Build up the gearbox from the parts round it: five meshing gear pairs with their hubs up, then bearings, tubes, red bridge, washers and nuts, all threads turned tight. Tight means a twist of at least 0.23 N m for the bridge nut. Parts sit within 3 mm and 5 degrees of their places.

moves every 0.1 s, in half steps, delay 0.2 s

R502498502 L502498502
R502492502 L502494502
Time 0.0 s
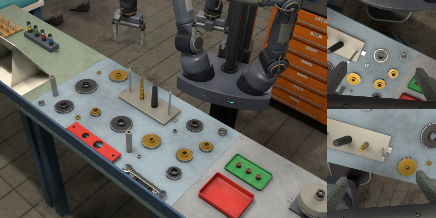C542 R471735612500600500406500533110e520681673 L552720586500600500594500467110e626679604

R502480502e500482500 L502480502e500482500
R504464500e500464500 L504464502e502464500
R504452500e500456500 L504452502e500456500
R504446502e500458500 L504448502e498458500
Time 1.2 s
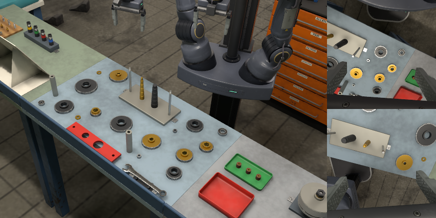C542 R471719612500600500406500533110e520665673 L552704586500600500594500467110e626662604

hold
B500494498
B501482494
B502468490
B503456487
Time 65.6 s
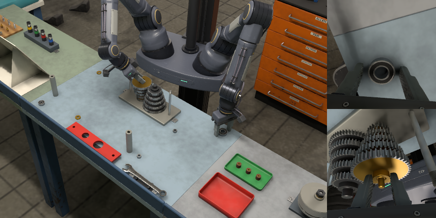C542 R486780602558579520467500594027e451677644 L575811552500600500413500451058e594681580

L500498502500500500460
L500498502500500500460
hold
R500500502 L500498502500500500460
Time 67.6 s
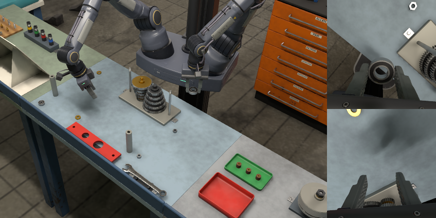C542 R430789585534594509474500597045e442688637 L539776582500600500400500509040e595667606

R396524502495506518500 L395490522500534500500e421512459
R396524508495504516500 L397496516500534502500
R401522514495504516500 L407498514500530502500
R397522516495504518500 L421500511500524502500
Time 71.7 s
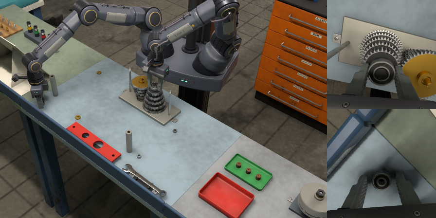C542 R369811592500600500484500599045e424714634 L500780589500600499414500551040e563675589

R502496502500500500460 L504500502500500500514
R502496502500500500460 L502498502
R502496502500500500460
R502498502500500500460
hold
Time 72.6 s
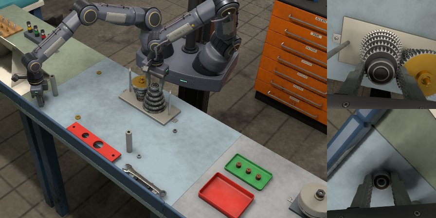C542 R369811592500600500484500599028e424714634 L500780590500600499414500551054e563675590

R538440504500498502500 L490468461500494502500
R564432506 L478482429500488500500
R583434507500496500500 L468496410500486500500
R593440508500494498500e544422529 L466504402500486500500
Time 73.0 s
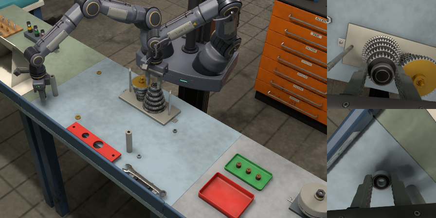C542 R375801592499600500483500599028e427707635 L497774583499600499413499548041e565674590

R595446510e546432531 L468508404500486500500
R599450510502496500500e550438529 L468510404498484500500
R605458510502494500500e550444527 L468510402498484500500
R607466510 L466508400500486500500
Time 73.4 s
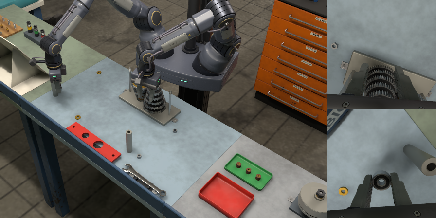C542 R394789594499600499480500598028e437688642 L490775562500600500408500538041e559681582

R609474511500496498500 L466510400500486500500
R607480512500494500500 L466510404498484502500
R609482511500494500500 L466508410498486502500
R611484511 L471508416498488500500
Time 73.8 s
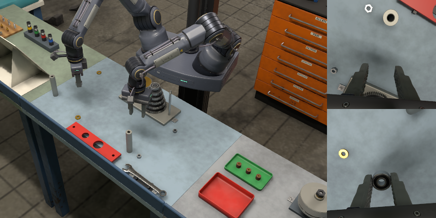C542 R417782596500600500476500597028e449677649 L482778540500600500404500527041e550693574

R609484509502496498500 L478506439498490500500
R611484509502494500500 L485502459
R611482511500496500500 L493498480498496502500
R609482511500496500500
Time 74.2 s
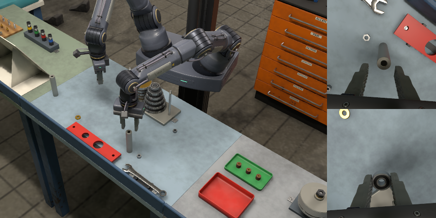C542 R441779598500600500472500596028e458670655 L476779523500600500402500519041e540707569

R607484510500496498500 L502500502500500500500
R607484510500496498500 L502500502
R603484510500496500500
R595486510500496500500
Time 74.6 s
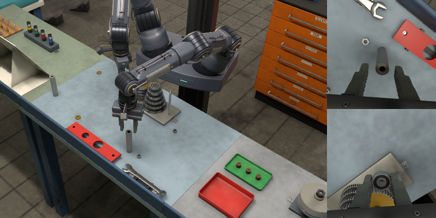C542 R465776600500600500470500595028e465666659 L476779522500600500402500518041e538710569

R575490507500496500500
R548492505
R522496505
R508498504
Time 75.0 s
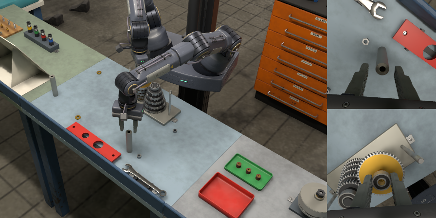C542 R483773601499600500467500594028e470664660 L476779522500600500402500518041e538710569

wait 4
L500498502
R500500502
hold
hold
hold
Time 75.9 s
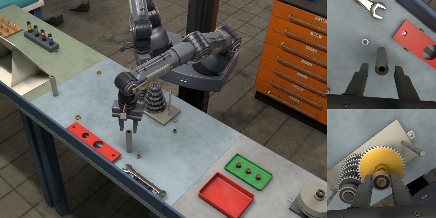C542 R485773602499600500467500594028e471664660 L475779522500600500402500518041e537710569

R500510500500498498500 L501514510
R500520500 L501530516
R500522500 L503542510
R500520502 L502548504
R500522500 L502546502
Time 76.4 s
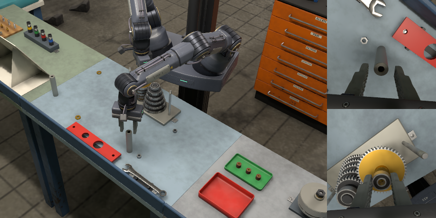C542 R485775602500600500466500594028e471665659 L475783523500600500402500518041e538710569

R500526500 L500536502
R498530500 L500520500
R498532500
hold
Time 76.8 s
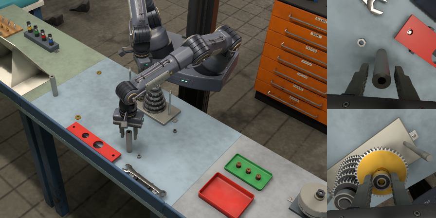C542 R485778602500600500466500594028e471665656 L475792524500600500402500518041e537714567

R500522500
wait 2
R500516500
R500510502
R500504502
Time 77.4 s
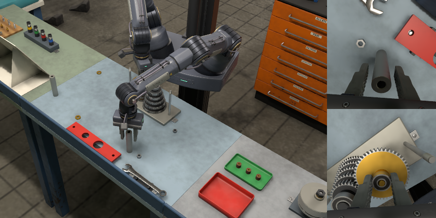C542 R485780602500600500466500594028e472666655 L475793524500600500402500518041e537714567

R500498502500500500514 L502496502500500500460
hold
hold
hold
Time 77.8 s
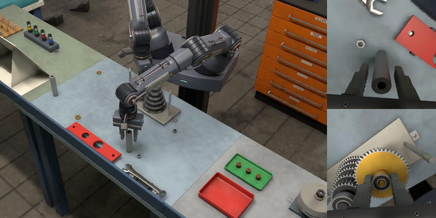C542 R485780602501600501466500594028e472666655 L475793523500600500402500518041e537714567

hold
R502498502
hold
hold
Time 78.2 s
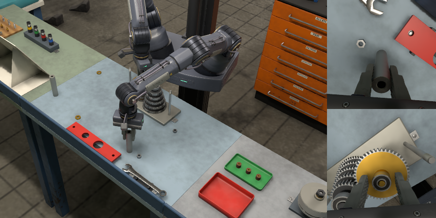C542 R485780602501600501466500594042e472665655 L475793523500600500402500518024e537714567

R500496502 L500496502
R498480502 L502482504
R490464501500498500500 L507464510500502500500
R462456504500494500500 L520448527500504500500
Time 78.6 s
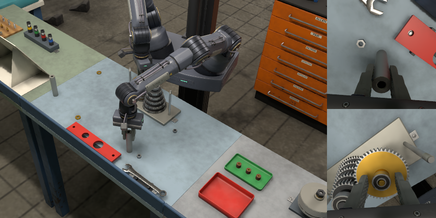C542 R485779602500600501466499594042e472665655 L475793524500600500402500518023e537714567

R432458506500490500500 L535440544500508500500
R410468507500486500500 L548440559500512500500
R400478506500486500500 L554444567500512500500
R400490508500486500500 L556450569500512500500
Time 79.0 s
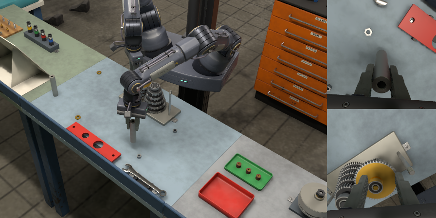C542 R474770602501600500461500592042e468664663 L481781530500600500403500523023e543704569

R398496508500484502500 L556450569502512500500
R400504506500484502500 L554450569502512500500
R398510506500484500500 L556448571500514498500
R396516508500486500500 L558448571500514498500
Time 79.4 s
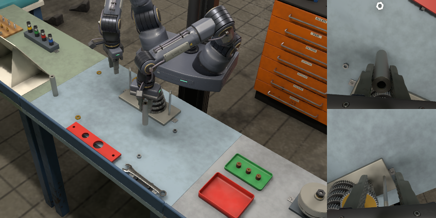C542 R451768604501600501450500587042e462665668 L492771545499600500405499531023e558687576

R400516506500486502500 L554450571502514500500
R398516506498484502500 L556448571502512500500
R400516506498484500500 L556448569502512500500
R398516506500486500500 L554452565500512498500
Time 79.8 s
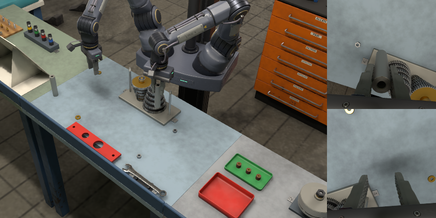C542 R428772605501600501441500581042e456668664 L504760560499600499409500541023e572676586

R400514506500486502500 L546460557500512498500
R400514506500484502500 L532478540502510500500
R400514508498484502500 L520498525502506500500
R404516506498486500500 L509504509
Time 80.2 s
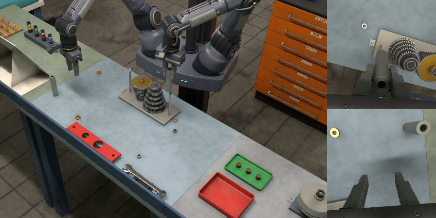C542 R405775606501600501432500573042e448674658 L515750573500600499413500549023e585669598

R414514505500488500500 L502500504
R438508504500492502500
R458504505500494502500
R482500503
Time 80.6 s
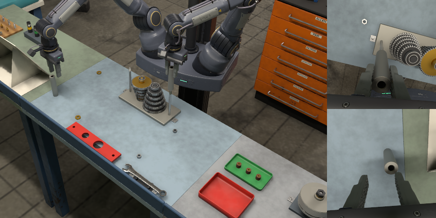C542 R385779607501600501425500566042e438682653 L517751575500600500414500550023e587668600

hold
hold
hold
hold
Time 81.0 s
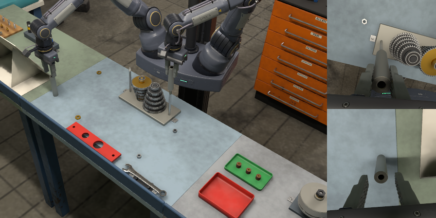C542 R381779607501600501424500565042e435685652 L517751575500600500414500550023e587668600

hold
hold
R504498502
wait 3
R502514502 L504514502
R504532502498500500500 L504534502
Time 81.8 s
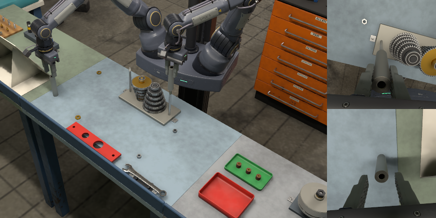C542 R381779607500600501424500565042e435685652 L516751575500600500414500550023e587668600

R504544504 L502556500
R504548504 L502570500
R506542502 L502576502500502502500
R504532502 L504576502
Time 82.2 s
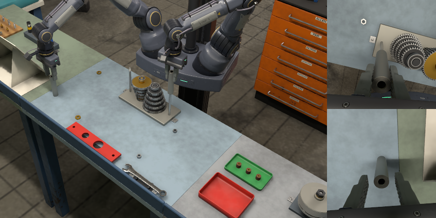C542 R382786608500600500424500565042e434687651 L517758575500600500414500550023e585669597

R504518502 L504574502
L502576502e460518470
L502564502
L502550502
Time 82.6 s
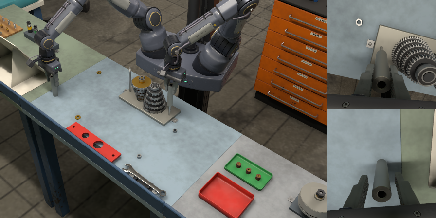C542 R382793608500600500424500565042e432690649 L517776575500600500414499551023e580672590

L502534502
L502524502
L502510502
L502502502
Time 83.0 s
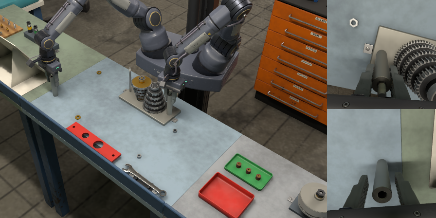C542 R382793608500600500424500565042e432690649 L517788575500600500414500551023e573676586

L502502502500500500500
hold
L502498500
hold
hold
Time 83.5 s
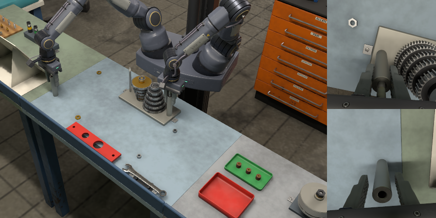C542 R382793608500600500424500565042e432690649 L517789575500600500414500551023e572676585

L502498502
R502498502500500502460 L502500502500500500513
R502498502500500502460
R502498502500500500460
hold
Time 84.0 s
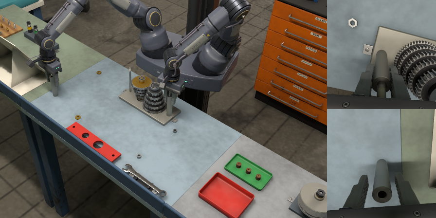C542 R382793608500600500424500565042e432689649 L517789575500600500414500551023e573676585

R502498500498500500463
hold
R502496502 L502496502
R504482502500498500500 L502484498
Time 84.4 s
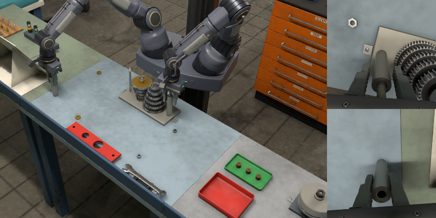C542 R382793608500600499424500565024e432689649 L517789575500600500414500551036e572676585

R508464502 L500468494500498500496
R530450502500490500500 L490456471500488500500
R556444505500478500500 L478454441500478500500
R574446505500470500500 L475460419500472500500
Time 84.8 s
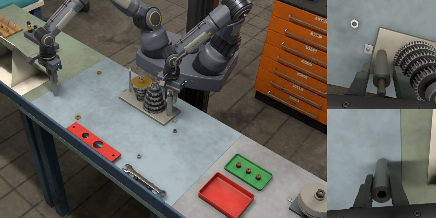C542 R383788608500600499423501563024e433687650 L516785574500600500413500550036e574675586

R585452507502466500500 L478470407498468500500
R589458507502466500500 L492482402498466500500
R589458507500464500500 L506488399500466500500
R589456507500464500500 L522494398500466500500
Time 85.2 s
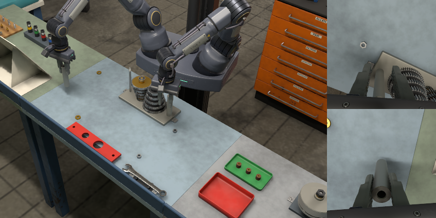C542 R400778609500600500410500544024e442677658 L511777555500600500404500529032e573677584

R591456507500466500500 L532498400498466500500
R591456507500466498500 L538498400498466500500
R589458507502464498500 L538498402498468502500
R587458507500464500500 L542498405498468500500
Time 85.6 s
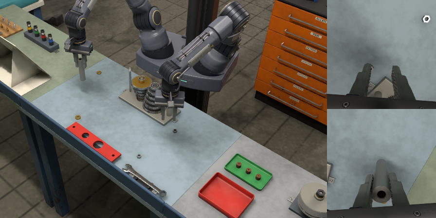C542 R419769610499600499402500519024e451670668 L515776533500600500400500503032e572683577

R587460507500466500500 L549496409500468500500
R589462509500466500500 L559490416500466500500
R591466507500466500500 L565488422498466500500
R593468506500466498500 L570486432498466500500
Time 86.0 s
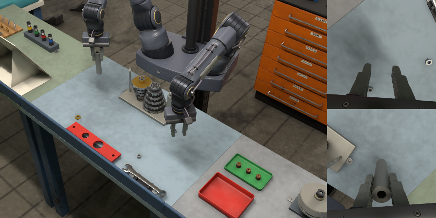C542 R438760611500600499400500492024e458666678 L525775512500600501402500478032e572690570

R591470509502466498500 L573484443498470500500
R587474507500466500500 L560486460500478500500
R581480507500468500500 L543490477500484500500
R564486506500476498500 L521494491
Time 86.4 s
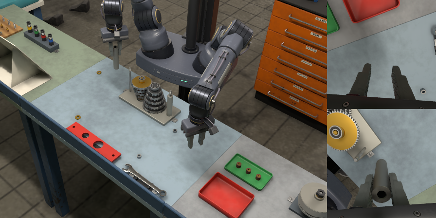C542 R458753613500600500406500466024e461665685 L541772497500600500410500456032e575695566

R542490503500486498500 L508496498
R522494503500492500500
R508498504
hold
